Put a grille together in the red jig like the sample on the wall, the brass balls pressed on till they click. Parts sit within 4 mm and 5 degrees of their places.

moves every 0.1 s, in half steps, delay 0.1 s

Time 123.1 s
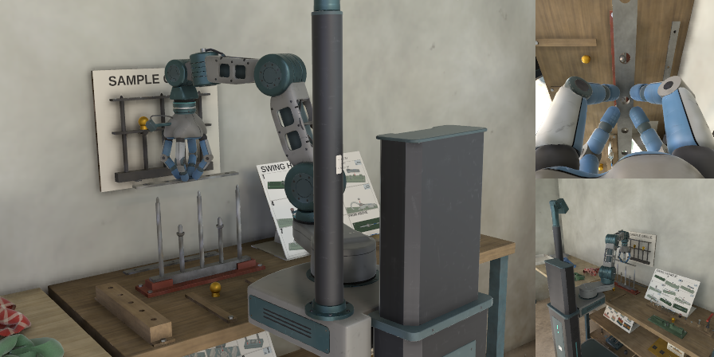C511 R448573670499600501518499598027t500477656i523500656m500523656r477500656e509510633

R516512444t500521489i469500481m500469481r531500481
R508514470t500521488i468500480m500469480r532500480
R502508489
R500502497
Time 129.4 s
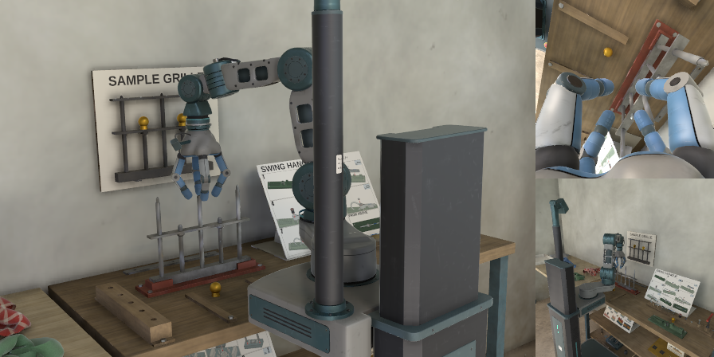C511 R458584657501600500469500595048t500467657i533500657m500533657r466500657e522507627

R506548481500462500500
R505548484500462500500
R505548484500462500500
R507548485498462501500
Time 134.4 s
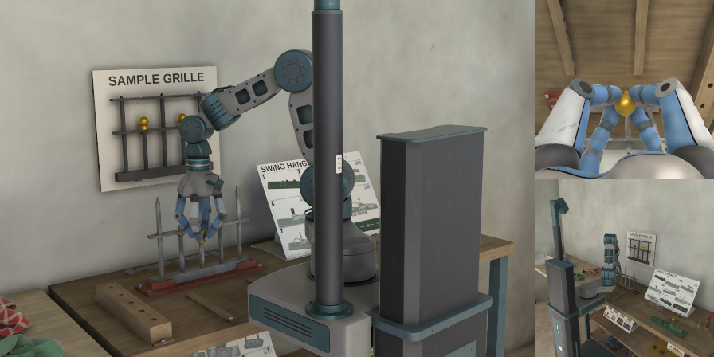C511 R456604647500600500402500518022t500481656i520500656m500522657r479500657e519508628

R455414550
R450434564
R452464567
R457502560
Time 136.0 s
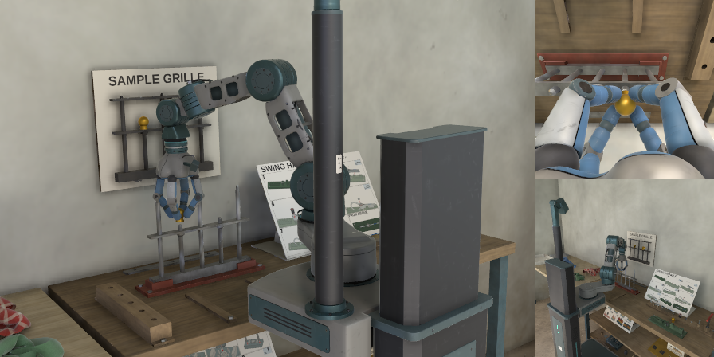C511 R441599667500600500402500518022t500481656i520500656m500522657r479500657e503513636

R502518499
R502518499
R502520499
R500522500
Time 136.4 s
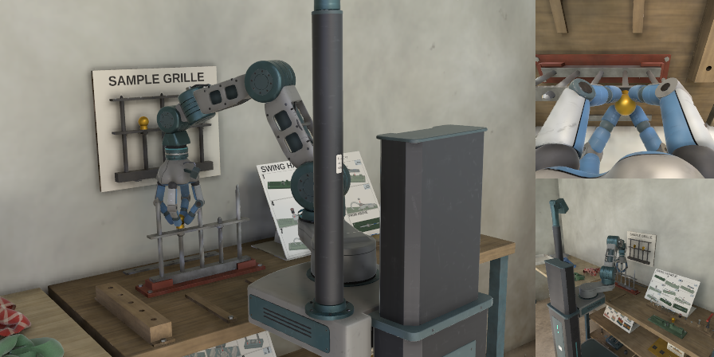C511 R442603667500600500402500518022t500481656i520500656m500522657r479500657e503514636

R500520500t500523487i467501478m501464476r535501476
R502522499
R500522500
R500522500
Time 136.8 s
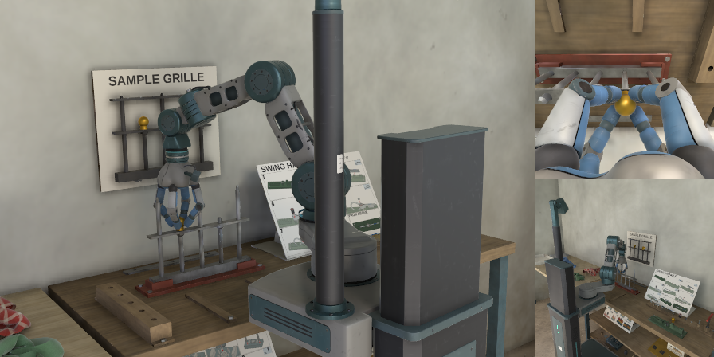C511 R441604667499600501402499518022t500481656i520500656m500522656r480500656e502514637

R500520500
R502512499
R502500499
R502492499
R500486500
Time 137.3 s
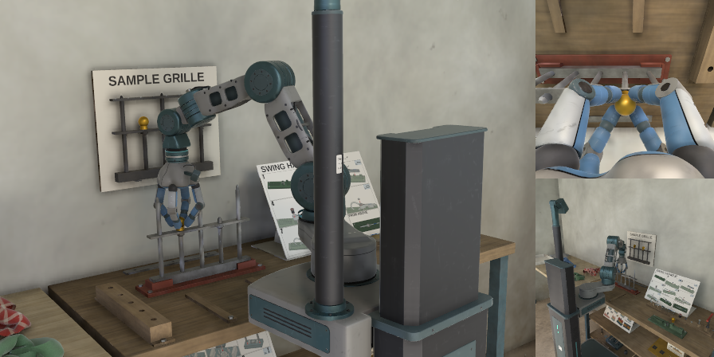C511 R441604667500600500402500518022t500481656i520500656m500522656r480500656e502514636

R500484500
Rt500524486i466500478m500465477
hold
hold
R500504500t500513494i482500490m500481490r519500490
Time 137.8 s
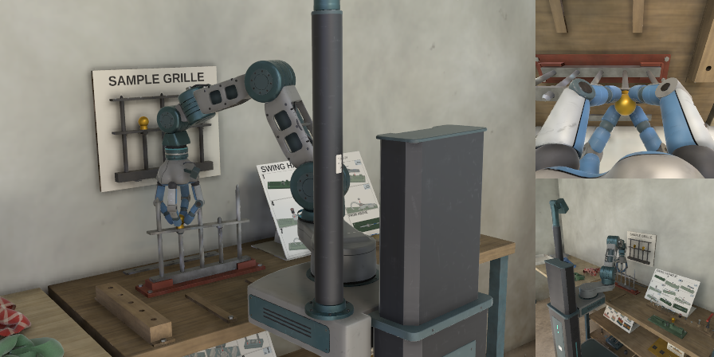C511 R441602667500600500402500518022t500481656i520500656m500522656r480500656e503514636

R500510500t500499500i500500499m500499500r499500500
Rt500498500i502500500m500502500r498500500
R502496499t500496500i504500500m500504500r496500500
R502478499t500489500i510500500m500510500r490500500e510502500
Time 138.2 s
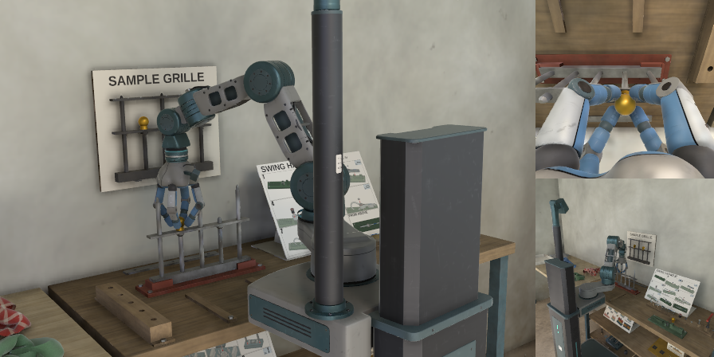C511 R441604667500600500402500518026t500479657i523500656m500524657r477500657e502514636

R500454500t500487500i511500500m500511500r489500500
R502434499t500491500i508500500m500507500r492500500
R502420499t500497500i503500500r497500500
R513410501i501500501
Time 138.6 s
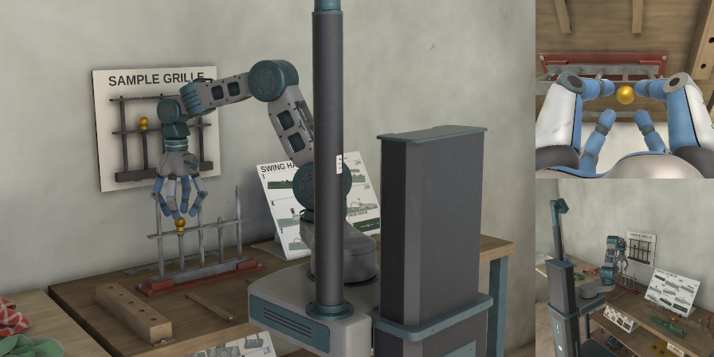C511 R442595667500600500402500518048t500466657i533500657m500534657r467500657e505513636

R529406506
R555422515
R575444525
R592472532
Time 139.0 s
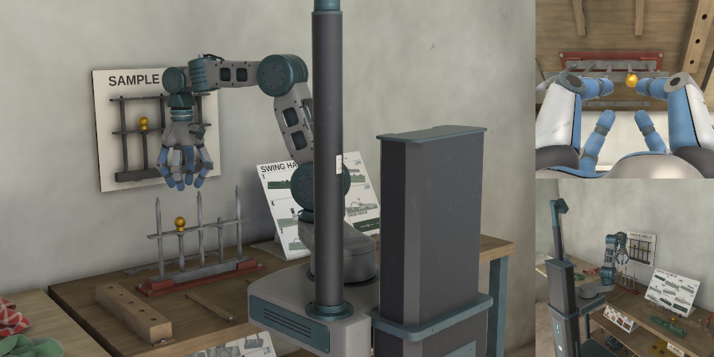C511 R447577668500600500402499517048t500466657i534500657m500534657r467500657e511510633

R602494535
R604510538
R603518539
R600526539
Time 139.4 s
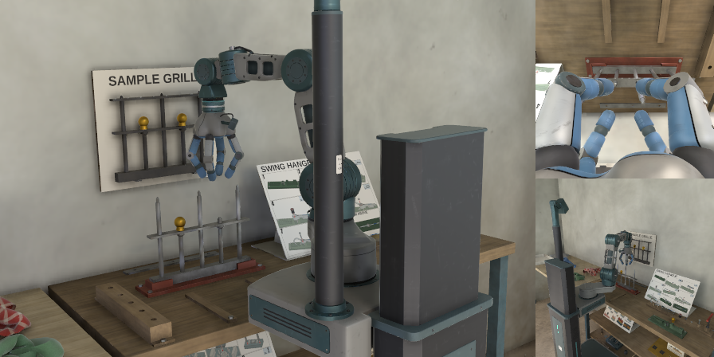C511 R468574675500600500402500518048t500466657i534500658m500534657r467500657e526508632

R601530538
R600532539
R598532540
R598536540e545500504
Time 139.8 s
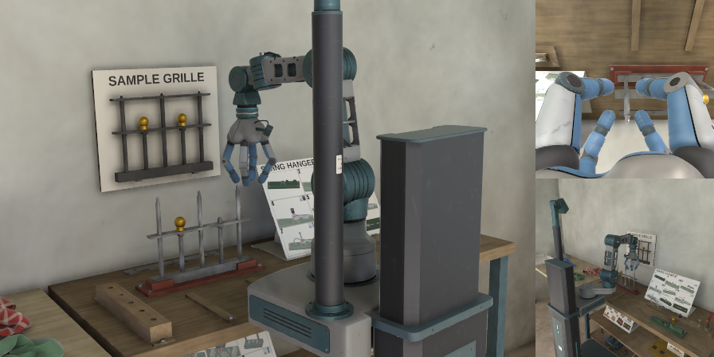C511 R489580683500600500402500517048t500466657i534500658m500534657r467500657e538507630

R597536539
R597538539
R595538540
R595540540
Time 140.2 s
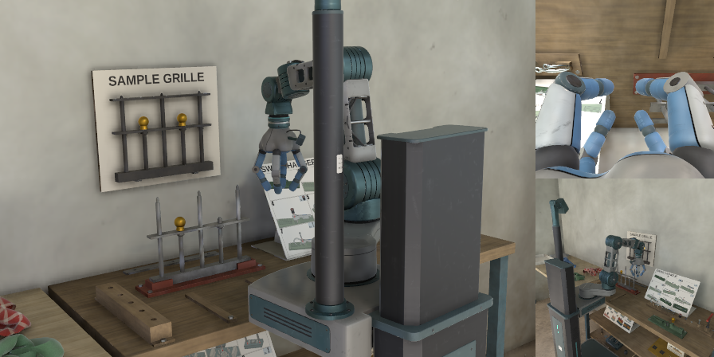C511 R510588691500600500402500517048t500466657i534500658m500534657r467500657e546507631

R596540541
R595540542
R594540541
R594540541
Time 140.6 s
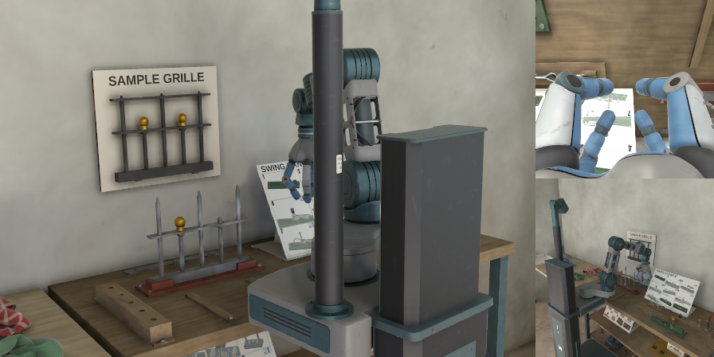C511 R530597700500600499402500517048t500466657i534500658m500534657r467500657e552508636

R595540542
R593540544
R592540545
R593540546
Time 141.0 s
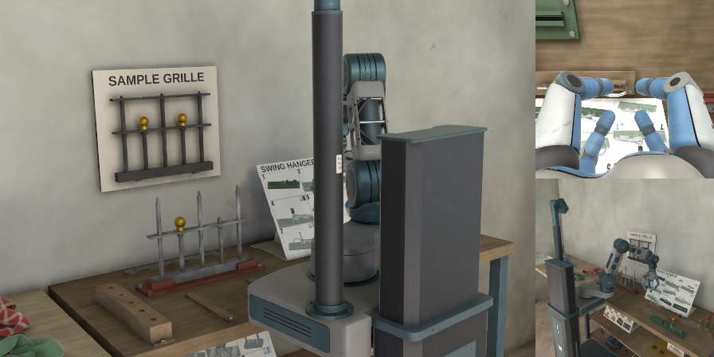C511 R550605709500600499402500517048t500466657i534500658m500534657r467500657e558512644

R593540546
R593542546
R593540546
R591540548e547548545
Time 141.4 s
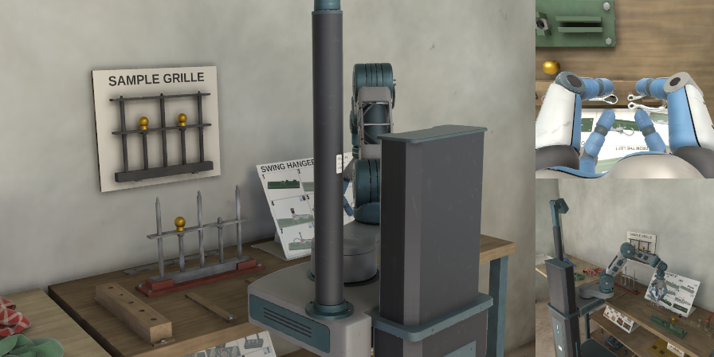C511 R570614719500600499402500517048t500466657i534500658m500534657r467500657e566518654

R591540548
R591542548
R588540550
R577536545
